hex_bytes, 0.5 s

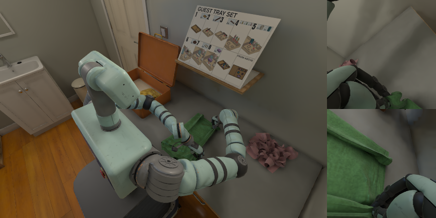R 283 810 597, 9 99 -10, -23 12 97, 0, tips 14 39 101, 19 45 105, 7 46 104. L 126 780 378, 5 100 -5, -92 6 38, 0, tips 13 -39 101, 18 -47 105, 1 -44 104. Base. Camera 836, -5 72 69, 100 7 0

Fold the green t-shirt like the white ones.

8608AE758946757800FFF8008008008008008008008008006E2A2E6B98B384D7FEFFF8008008007FD8127F8800800800800800800
